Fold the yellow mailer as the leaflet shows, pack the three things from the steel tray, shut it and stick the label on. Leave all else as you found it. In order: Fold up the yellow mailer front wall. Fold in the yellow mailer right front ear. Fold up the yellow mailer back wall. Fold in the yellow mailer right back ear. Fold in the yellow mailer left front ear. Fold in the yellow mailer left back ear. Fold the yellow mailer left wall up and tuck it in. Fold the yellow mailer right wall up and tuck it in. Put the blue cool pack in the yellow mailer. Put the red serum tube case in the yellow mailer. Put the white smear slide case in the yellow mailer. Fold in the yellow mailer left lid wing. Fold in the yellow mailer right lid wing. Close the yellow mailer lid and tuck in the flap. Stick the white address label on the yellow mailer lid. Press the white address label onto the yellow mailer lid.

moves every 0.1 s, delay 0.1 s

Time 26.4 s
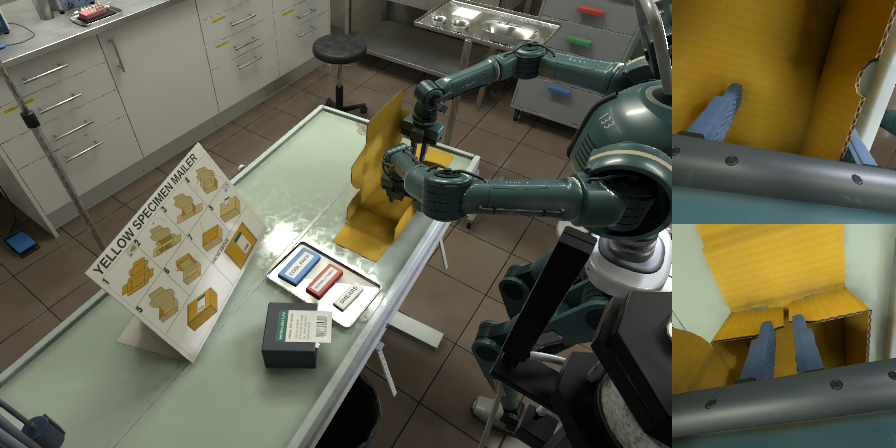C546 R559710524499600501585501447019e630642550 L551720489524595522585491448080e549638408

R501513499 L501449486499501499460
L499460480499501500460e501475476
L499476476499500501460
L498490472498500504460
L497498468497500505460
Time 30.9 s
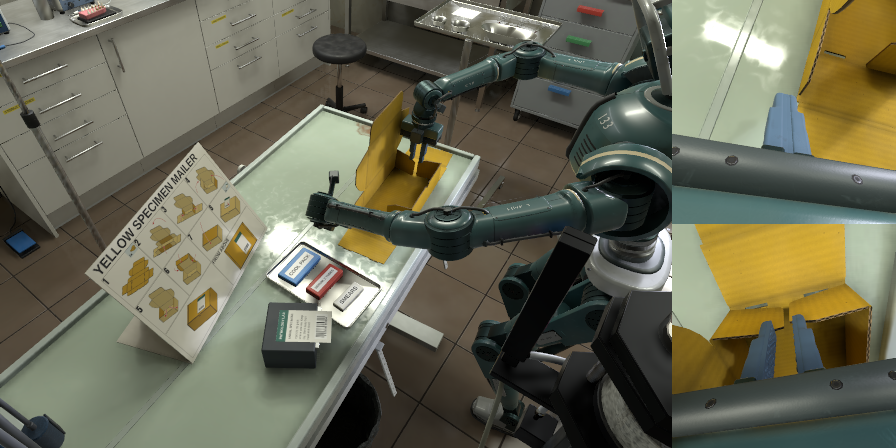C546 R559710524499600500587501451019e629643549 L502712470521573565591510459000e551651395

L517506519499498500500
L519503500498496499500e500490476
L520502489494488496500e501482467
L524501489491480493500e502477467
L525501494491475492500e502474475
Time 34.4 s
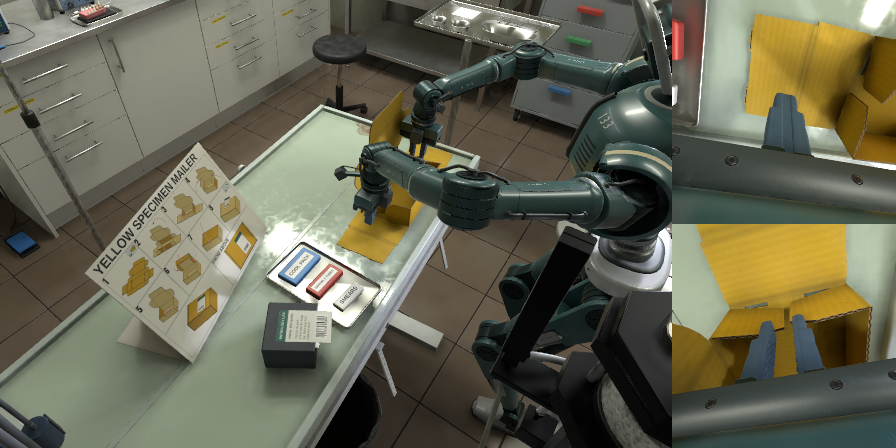C546 R559710524499600500587501451019e629643549 L518705452497600506553497585000e552624386

L486532476495502498500
L491521487
L495509496499501500500
hold
hold
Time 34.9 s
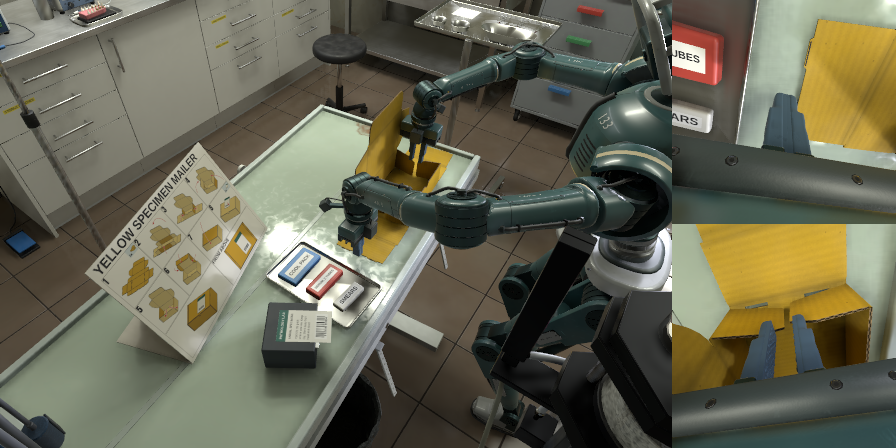C546 R559710524499600500587501451019e629643549 L512718441502600499556500583000e551633385

hold
hold
L499501501
L499502502
hold
L499501501
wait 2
L499504501
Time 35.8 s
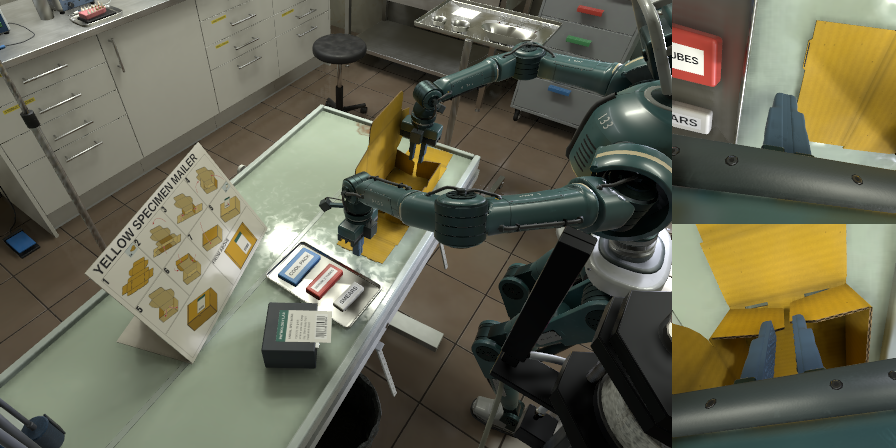C546 R559710524499600500587501451019e629643549 L512718441501600499556500583000e551633385

L500510503
L501515504
L500517503
L500514503
L501507504
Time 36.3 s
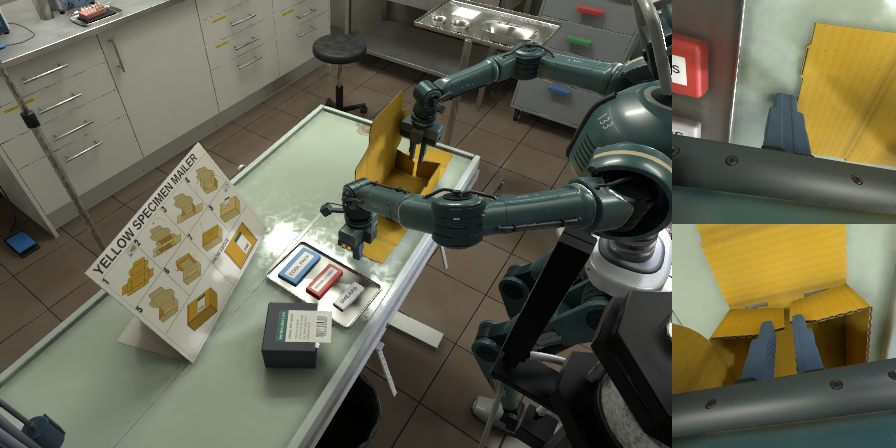C546 R559710524499600500587501451019e629643549 L512724442501600499556500583000e550636387

L502505505
L503505507
L504504508502500502500
L503502507505500507500
R501512500 L502500506509501511500
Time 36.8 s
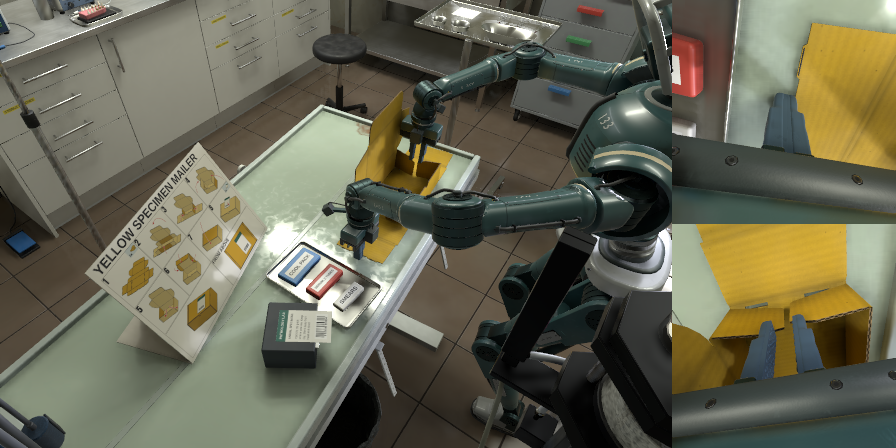C546 R559710524499600500587501451019e629643549 L513724443495600501555502583000e551635385

L503499506512501512500
L503498506512498512500e508503472
L502498506511494512500e508504476
L502496506510493509500e506500484
L503494505507493503500e503499492
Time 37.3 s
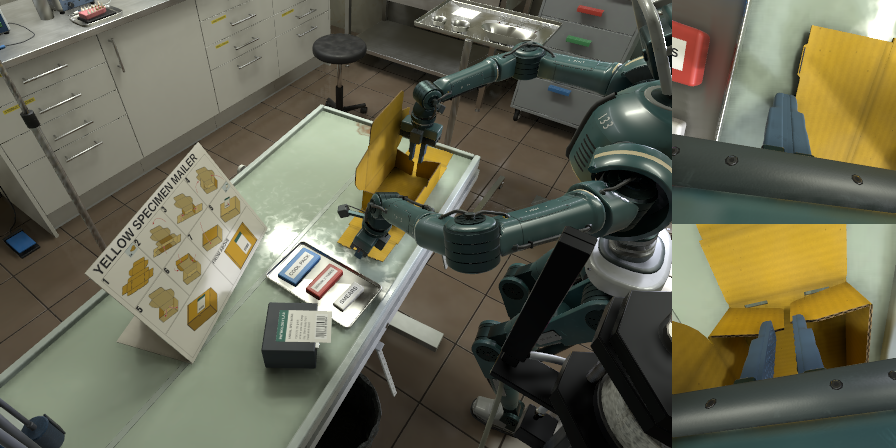C546 R559710524499600500587501451019e629643549 L513723443472594518549498587000e555636373

L504487507507495497500
L504479509510498494500
L506472514514500492500
L508467518518501490540
L509469520519501490540
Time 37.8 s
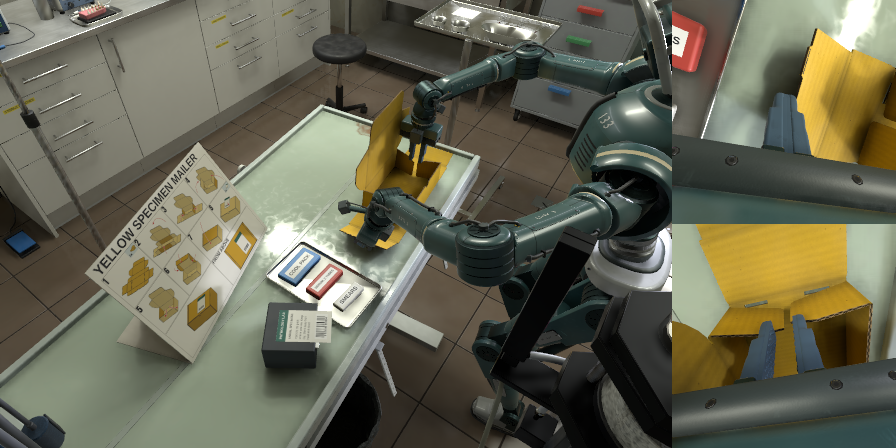C546 R559710524498600500587501451019e629643549 L516710447481591536544475586000e558634365

L507477520518502492540
L506485520517502492540
L504489518516502492540
L504494515515501493540
L504499512514500493540
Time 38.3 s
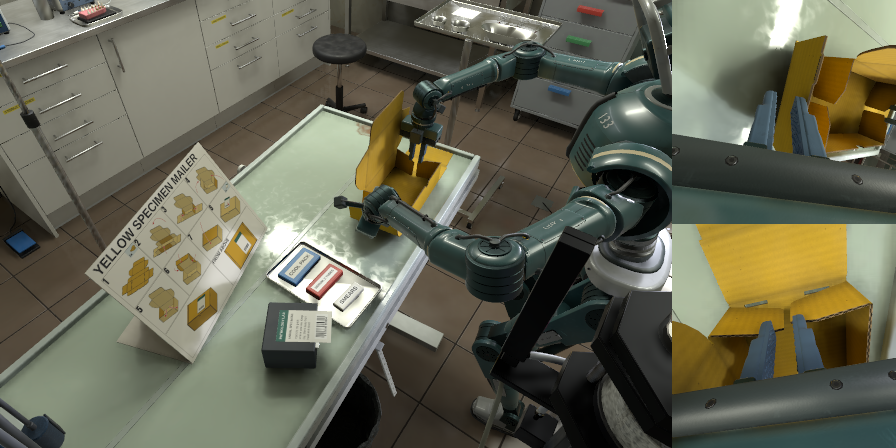C546 R559710524498600500587502451019e629643549 L519702456495579561541446574021e560636362

L504503511512500493540
L503505510511500494540
L503507509510500495537
L503509509509500495500
L504509510508500495500
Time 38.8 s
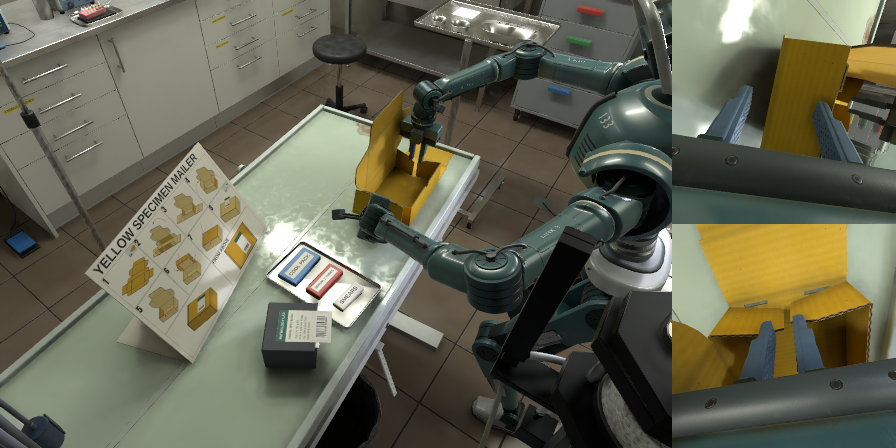C546 R559710524498600500587502451019e629643549 L522703461503564577534427560066e561643361

L504509511507500496500
L505510511505500497500
L505510512504500497500
L507509514503500498500
L508508517503500498466
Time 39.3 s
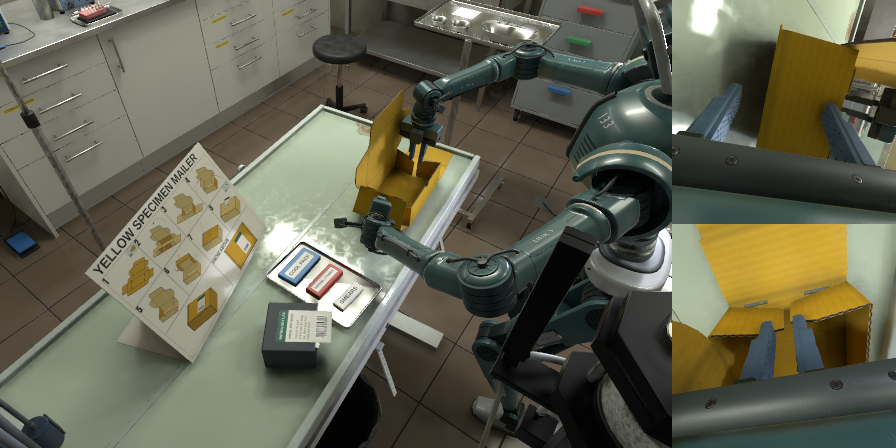C546 R559710524498600500587502451019e629643549 L525708466507554584528418550080e561649363

L509506518
L508504517498500501500
L508501516494500503500
L507498514490500505500
L506497514488500507500
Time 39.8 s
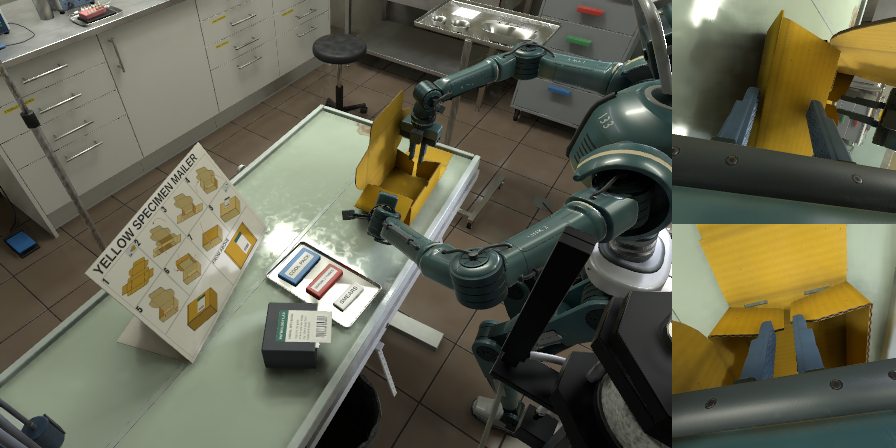C546 R559710524499600500587501451019e629643549 L530709475505559580531423555047e557647369

L504497514486500508500
L502496514484499509500
L499496513484498511497
L498496511489498509500e494474525
L499498508495499504500
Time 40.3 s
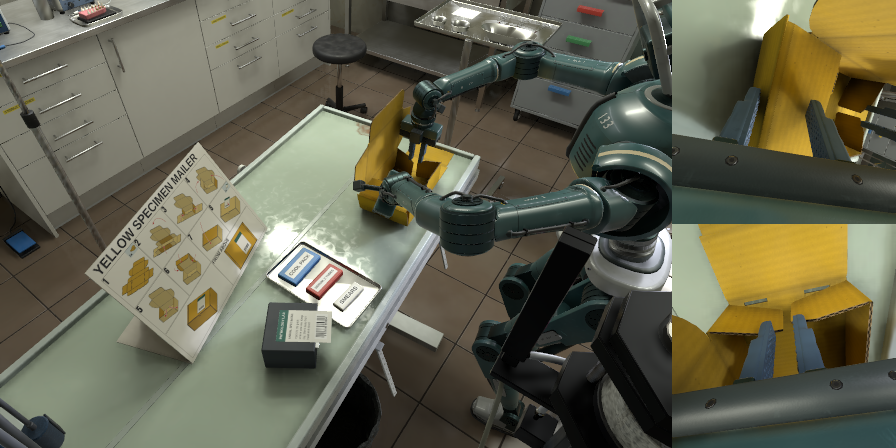C546 R558710524498600501587502451020e629642549 L531707480493577563541444573046e552631380

L500501506
hold
hold
hold
L501501512498501502500e497501512
L501500519495501504500e496500518
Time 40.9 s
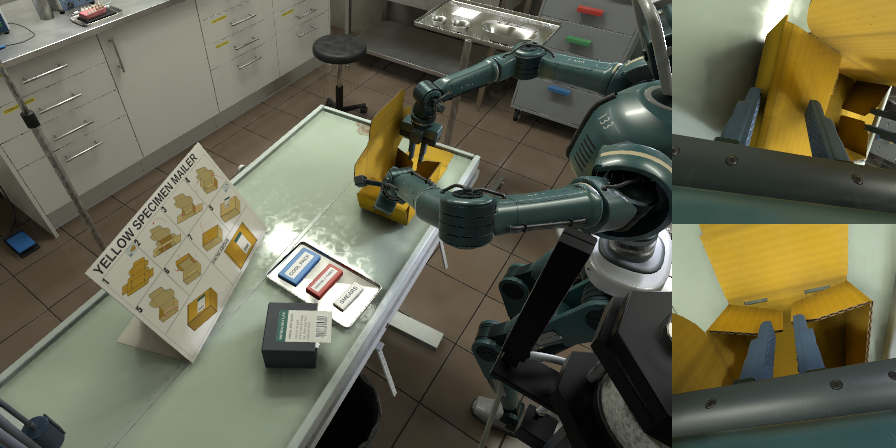C546 R558710524498600501587502451020e629643549 L530707481490580560542449575046e552629383

L502501524492502506500
L499503521488501509500
L496508515484500513500e496497538
L494513515481500516485
L492520514482500516500
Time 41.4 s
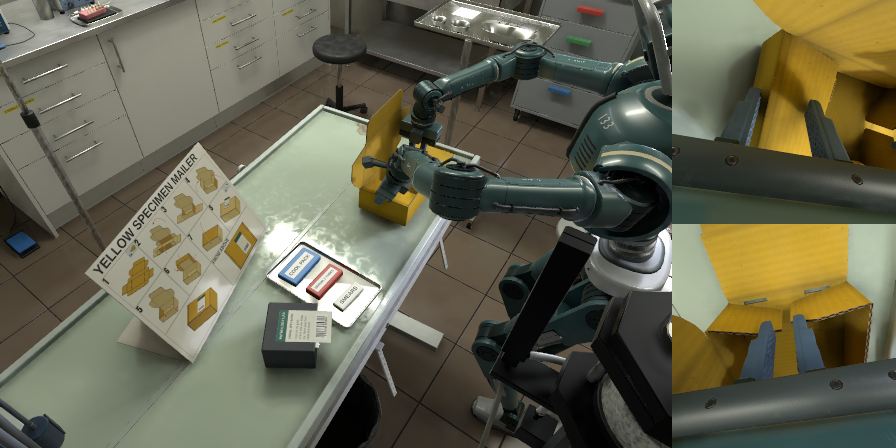C546 R558710524498600501587502451020e629643549 L530709486477589539549476584044e550627396

L492526515486501513500e501514542
L497530512493502506500e500523523
L500531507e499524507
L503523505
L503511505501500500490
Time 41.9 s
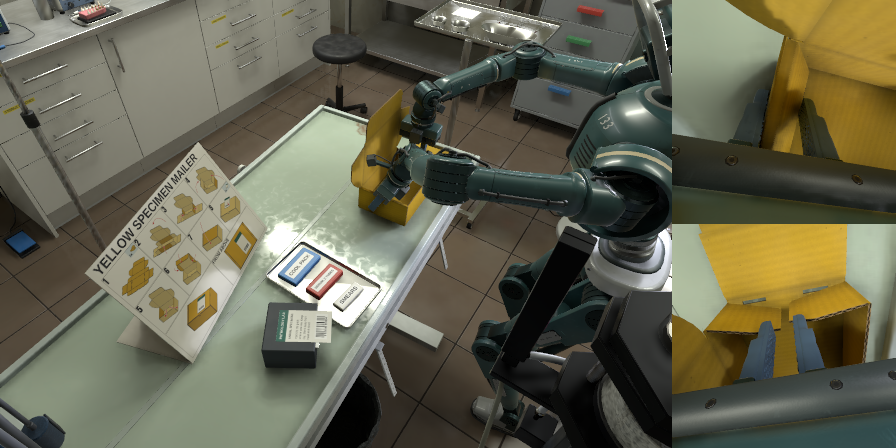C546 R558710524498600501587502451020e629643549 L526719487462590522551500586032e550632410

L502506503500500500490
L501504501500500500490
L500503500499499500490
L499502499499499500490
L499502499498499501490
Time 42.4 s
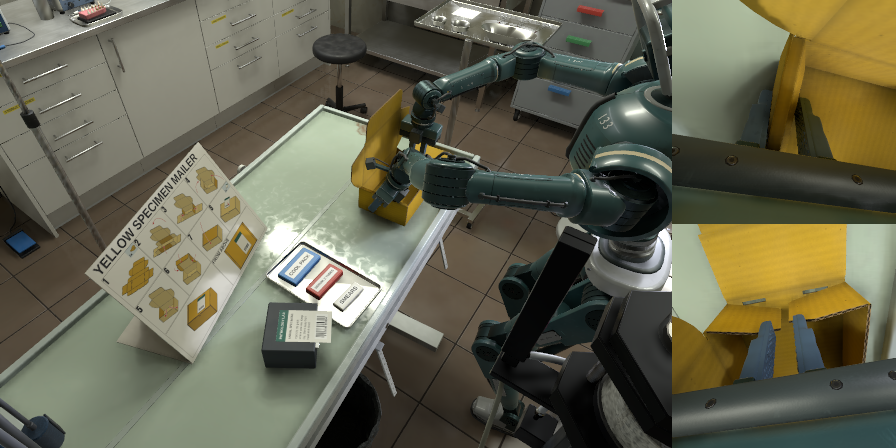C546 R558710524499600500587501451020e629643549 L526720486463590524551498586023e549633409

L500502500498500501490
L501503501498500501490
hold
L502503504498499500496
hold
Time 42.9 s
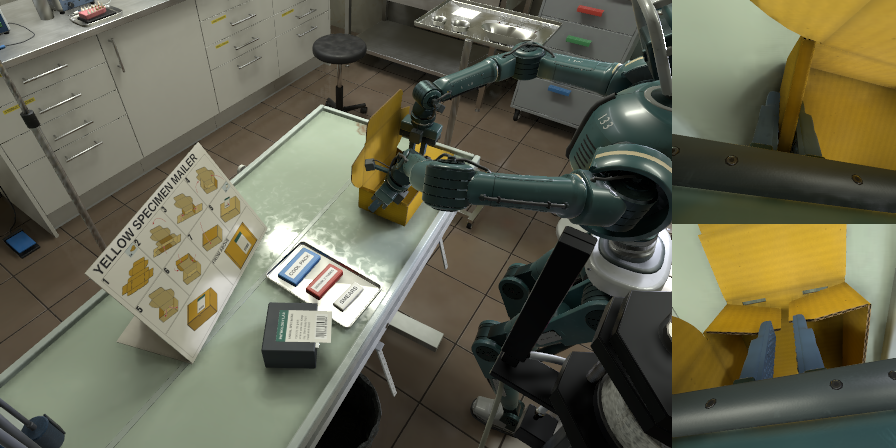C546 R558710524499600500587501451020e629643549 L525720485462589524551499586010e549633407

hold
hold
L503508505
L503513505
L503518505
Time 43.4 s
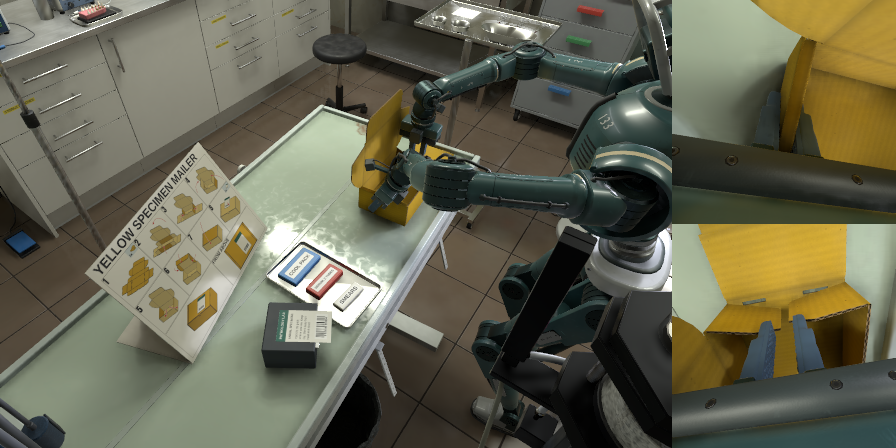C546 R558710524498600501587502451019e629643549 L525720485462589523551500586009e549633408

L504523505
L504524505
L504526504
L504526504
hold
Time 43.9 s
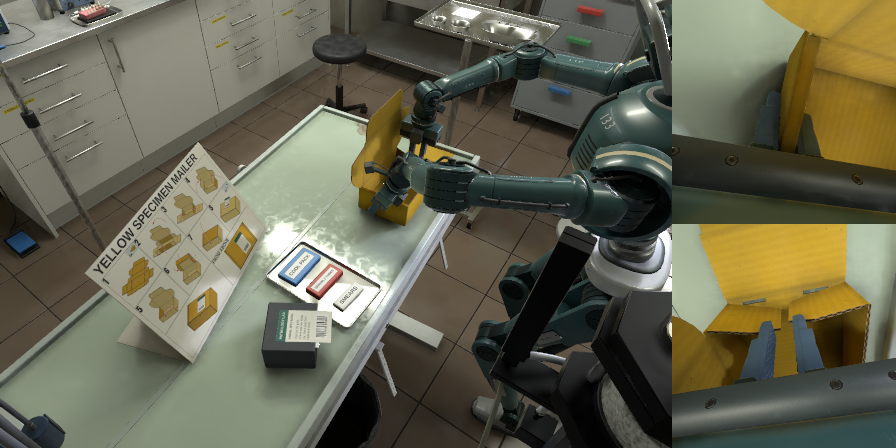C546 R558710524498600501587502451019e629643549 L525722485462590523552500586010e549635408

hold
hold
hold
R505497500499499498481 L502519504500499501497
R510483500499496498500 L501514504500500501500
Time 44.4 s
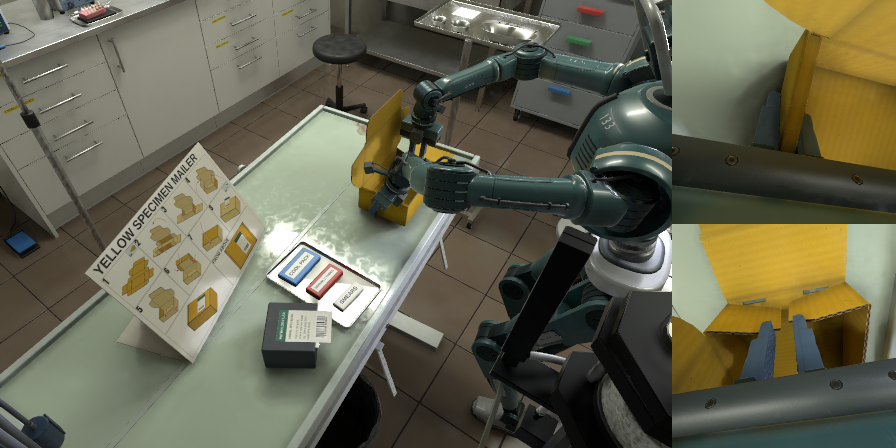C546 R559710524498600501587502451018e629643549 L525722485463590523552499586009e549635408

R513478505499488500500 L501509504
R515482511499478502500 L500505504
R516491515499472502500 L499500503
R517498516499470502500 L498496502e500495501
R516502517499470502500 L496495498500500501500e500494499
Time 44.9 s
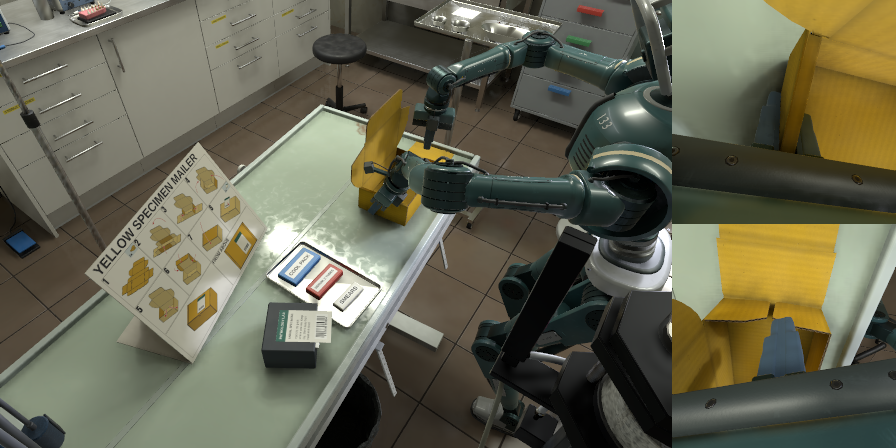C546 R568701530496600498599504491000e640638559 L524722485463590523552500585009e549634408

R515505518500470502500 L494497493e500495493
R513510519500469501500 L492500488
R510512520501469500500 L491499487
R508516523501469499500 L493500488
R506520525501469498500 L494502489500500500505
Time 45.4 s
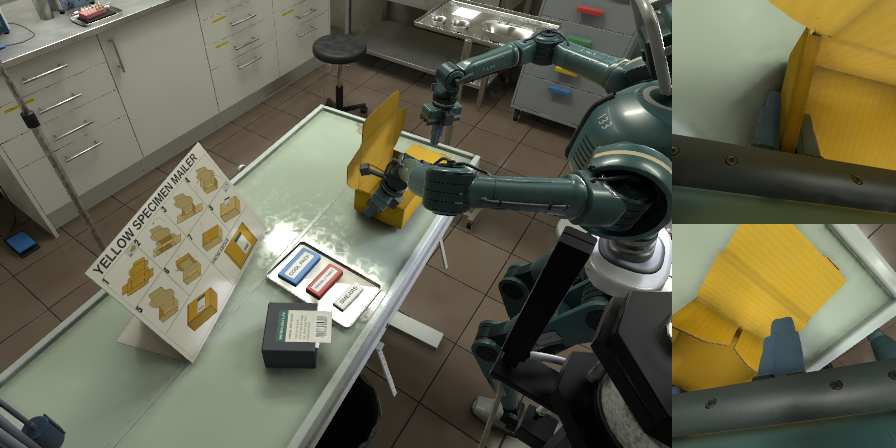C546 R574705539495600496591506542000e647640565 L521721480462590523552500585009e549633404

R505522526502470498500 L496505494e500506492
R504523526502470498500e502508500 L499509498
R504523526502470498500e501507499 L500512500
R503522524502472499500e500505499 L500514500
R501515515502482499500e500505499 L500514499
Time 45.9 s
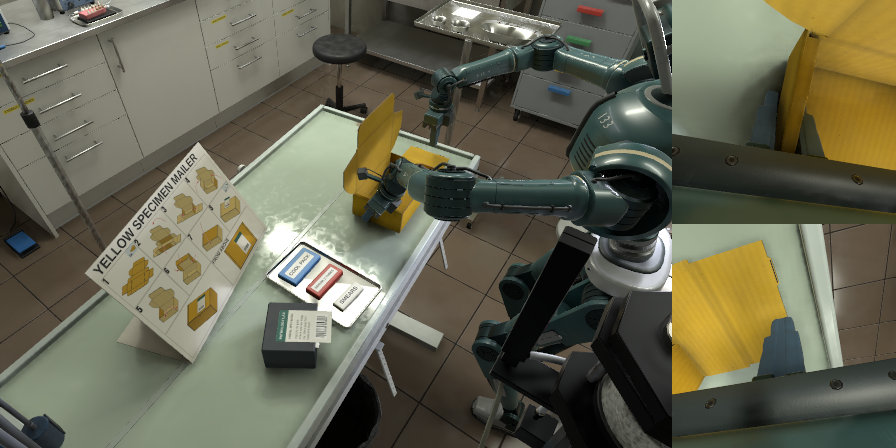C546 R577717553501600498553501585000e649645565 L520722478462590523552500585014e549634402

L500514499
hold
hold
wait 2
R498502500
hold
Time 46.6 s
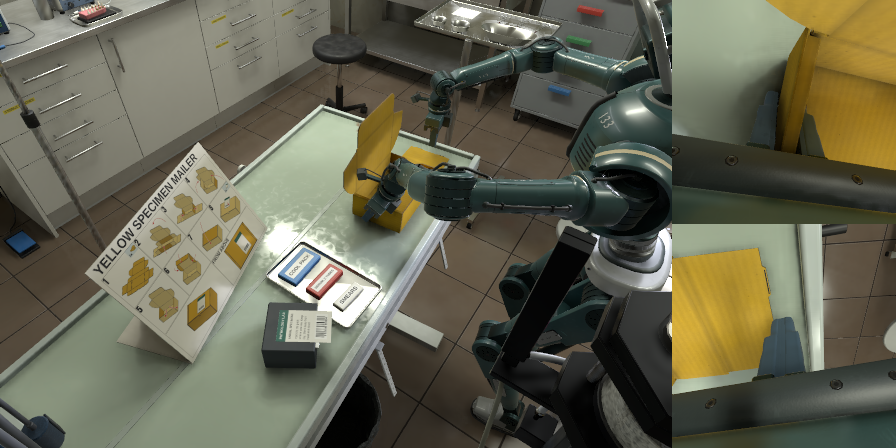C546 R577719556501600500544500590000e649646565 L520722478464590523552500585014e549634402

hold
hold
R498506503
R498511505499499500500
R499515503
R499516501
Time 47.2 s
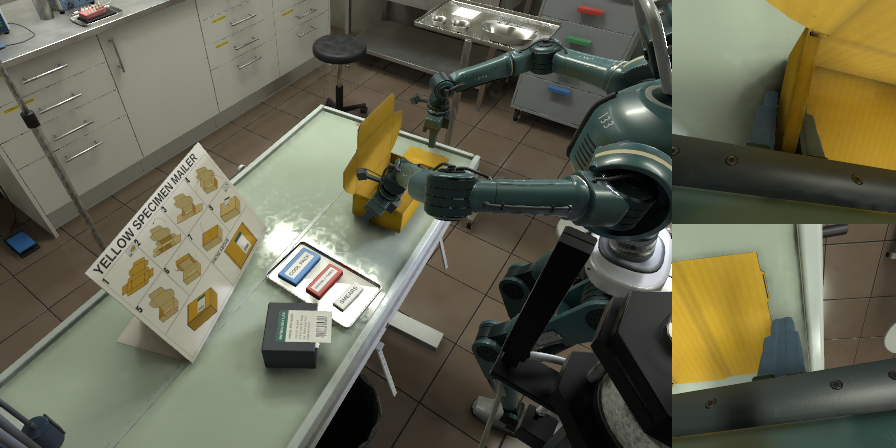C546 R577722557501600499544500590000e648647564 L520722478464590523552499585014e549634402

R498512499
R496505497
R495505495
R495505494501500500500
R496503495503500505500
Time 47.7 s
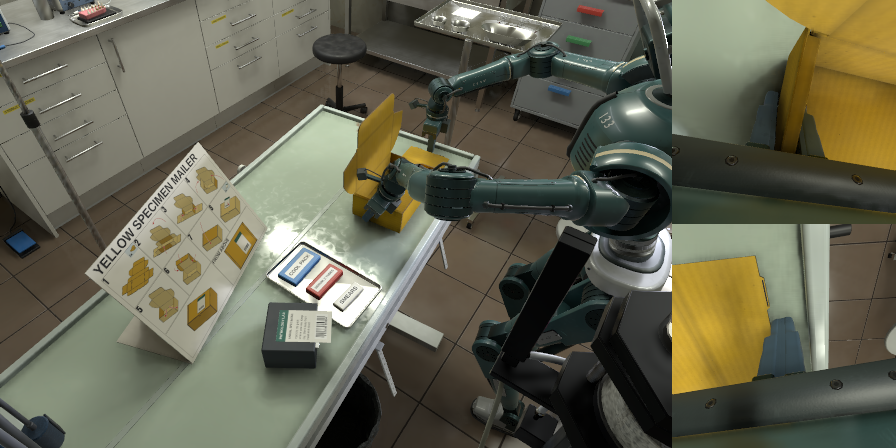C546 R576725556501600499544500590000e647649563 L520722478464590523552499585014e549634402

R496501495505499510500
R497499497505499514500
R497498497504500517500
R497497496505504516500
R497497495504507514500
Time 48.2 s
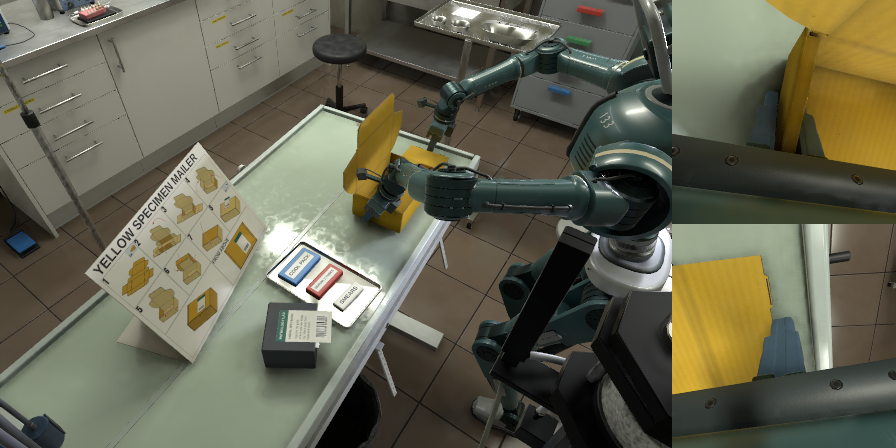C546 R576725556481598509544500590000e655648568 L520722478464590523552499585014e549634402

R497496495501507510500
R497493495497506505500
R496484493493504505500
R494475490489501507500
R491469486484499509500
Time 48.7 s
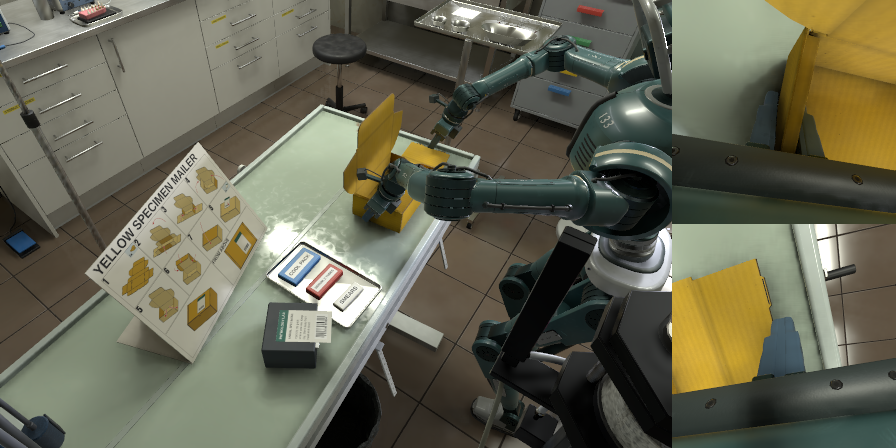C546 R575720555467594513555508583000e662647571 L520722478464590523553499585014e549634402

R488467483482498511540
R487473482482498511540
R486480483484498510540
R487487486485498510540
R487491488486498510540
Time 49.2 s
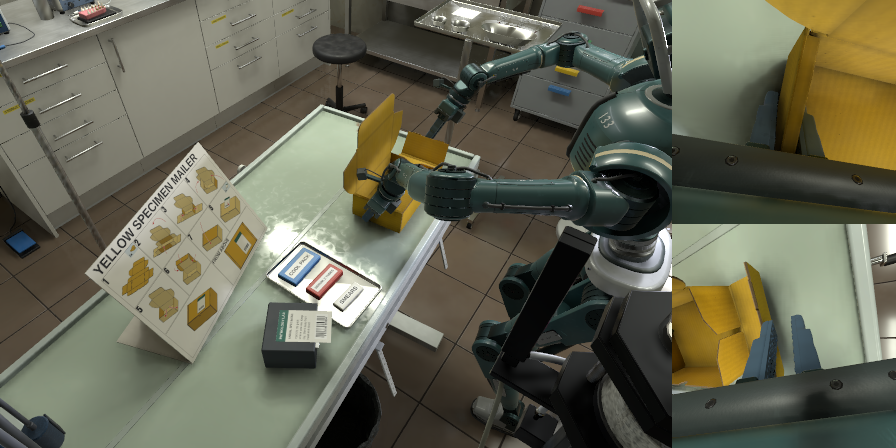C546 R571705547451586485548541577021e669646573 L520722478464590523553499585014e549634402

R489496491487499509540
R491500492487500508540
R493504493488500507532
R494507492490500506500
R494508492491500505500
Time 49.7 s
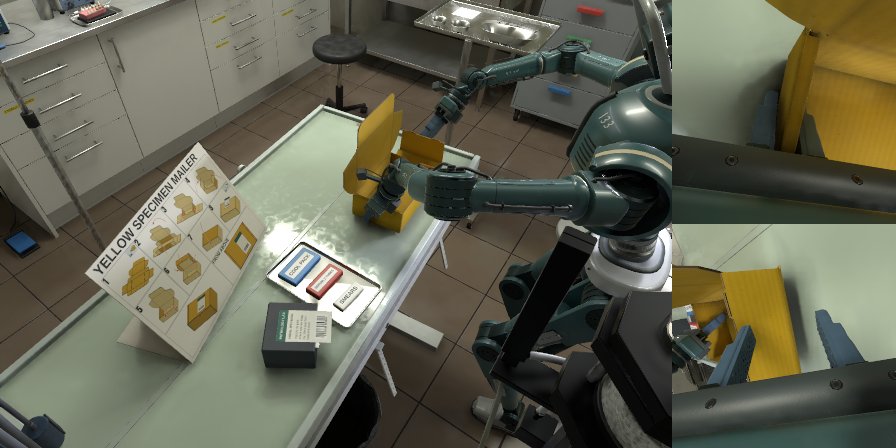C546 R566703541439570464538566564066e673653573 L520722478464590523553499585014e549634402

R493510492491500505500
R493511491492500504500
R493511491494500503500
R492510490496500503500
R492510489496500502500
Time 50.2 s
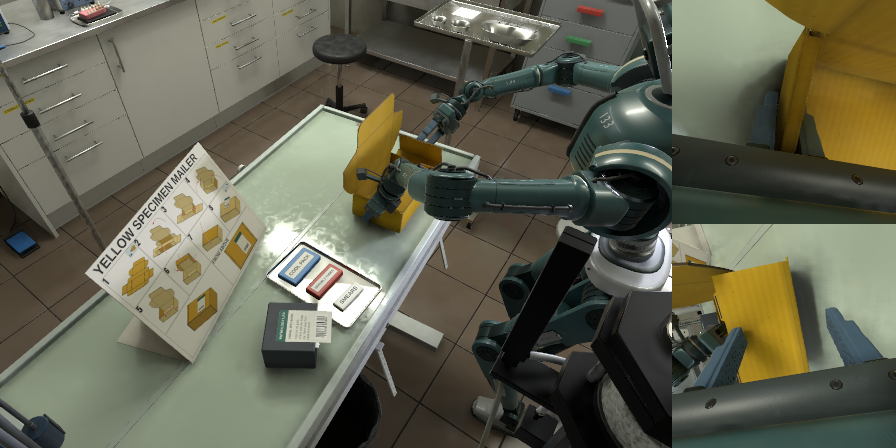C546 R563707536432557454531579553080e674661571 L520722478464590523553499585014e549634402

R490508486496500502500e492507496
R489508484497500501466
R489506484500500500500
R489503485503500498500
R490499486507499495500
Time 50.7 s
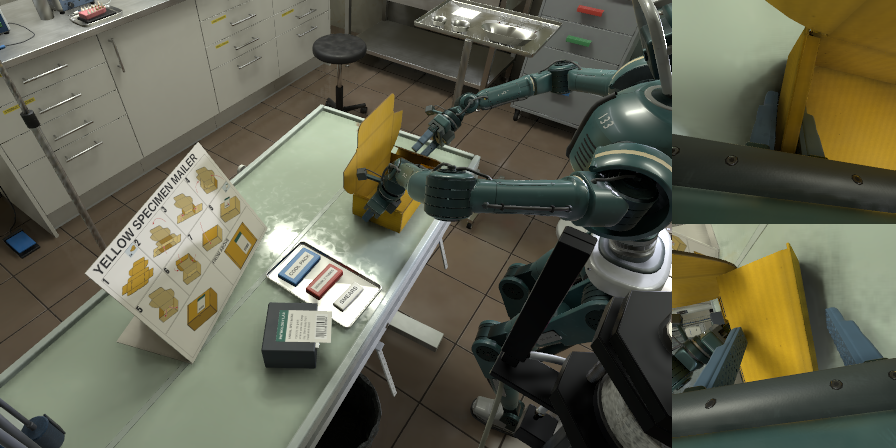C546 R558710528430553451529583549080e667664568 L520722478464590523553499585014e549634402

R491498488511500493500
R491497490514500492500
R491497492515501491500
R489496493516502492500
R488496495516502493500
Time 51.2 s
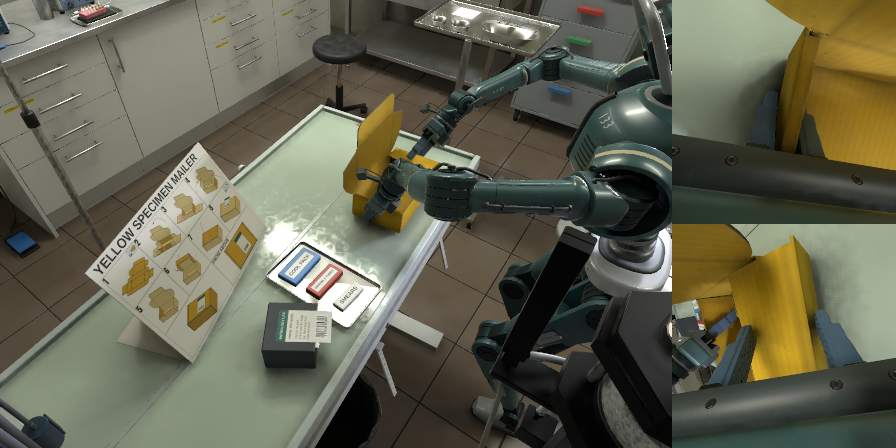C546 R554709522439572466539564566051e654650567 L520722478464590523553499585014e549634402

R491497498511501495500
hold
hold
hold
hold
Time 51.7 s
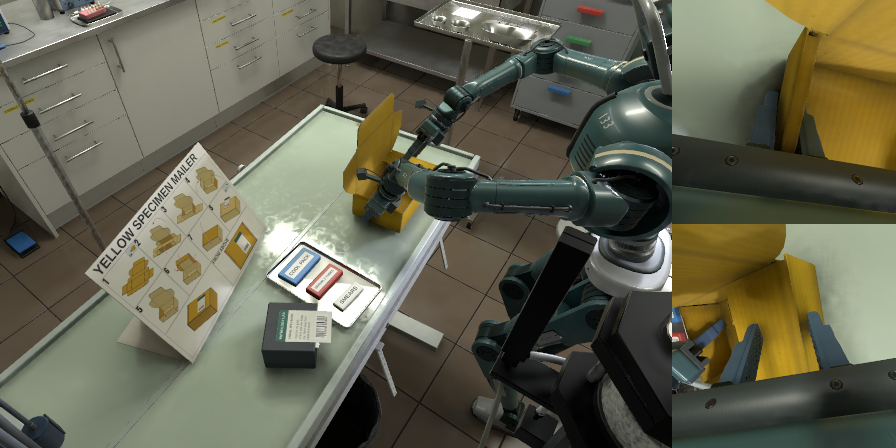C546 R552707521442579477543553573046e649647565 L520722478464590523553499585014e549634402

R496502498503501498500
R493502495507501497500
R492504495511501495500
R492507498515501493500
R491511501520501490500e469485477
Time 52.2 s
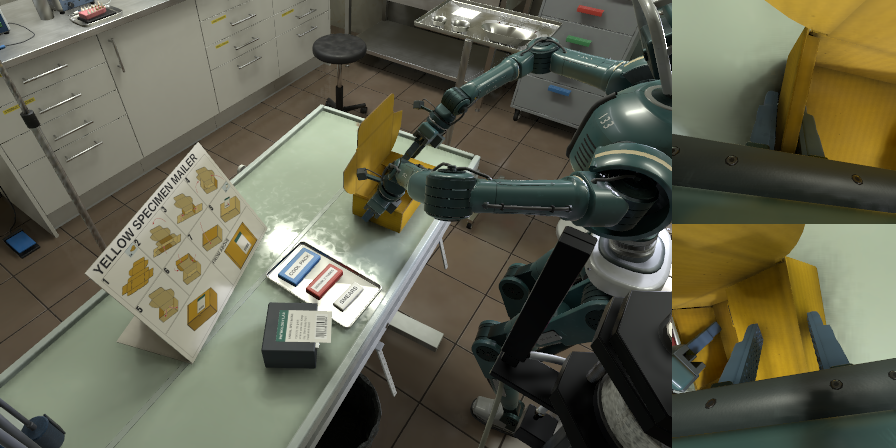C546 R550708519446583486546544577046e644645562 L520722478464590523553499585014e549634402

R490516503524501489484
R490522505522500490500
R491527505517500492500
R496530503509500495500
R500529502
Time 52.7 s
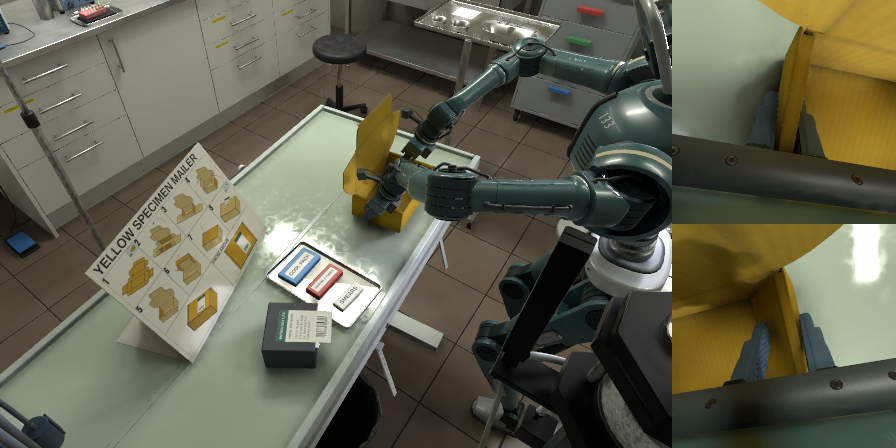C546 R546716522462590523552500586031e627642546 L520722478464590523552500585014e549634402

R501519501
R501509502499500500490
R502506504500500499490
R503504506500500499490
R503504506501500498490
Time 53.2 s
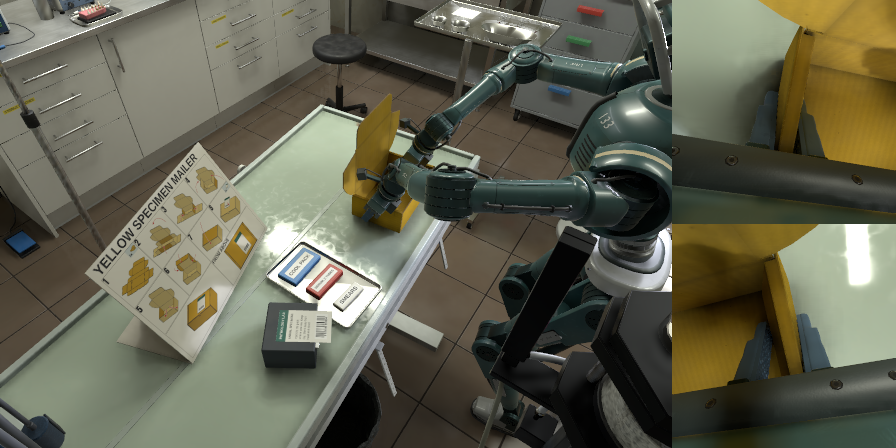C546 R547721523461589522551501586024e628644547 L520722478464590523552500585014e549634402

R504503507501501498490
R503503505501501498492
hold
R500504502
hold
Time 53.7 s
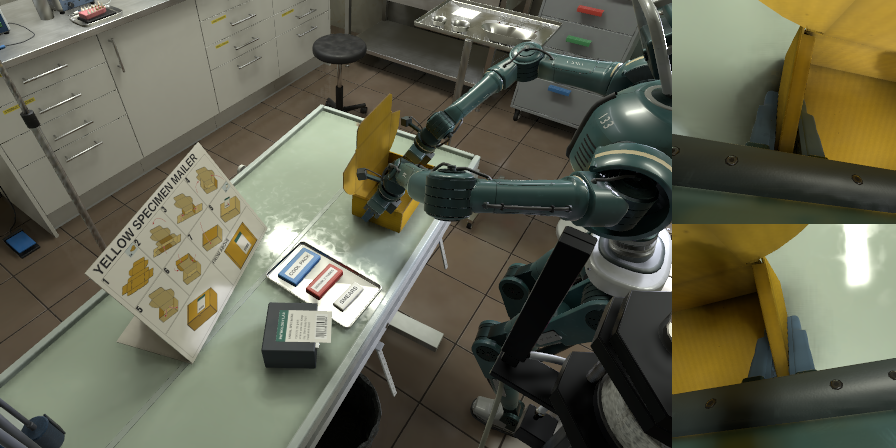C546 R548720524461589522551500586009e629643548 L520722478464590523552500585014e549634402

R500504502500501499497
hold
hold
R500509502
R500514502
R500519502
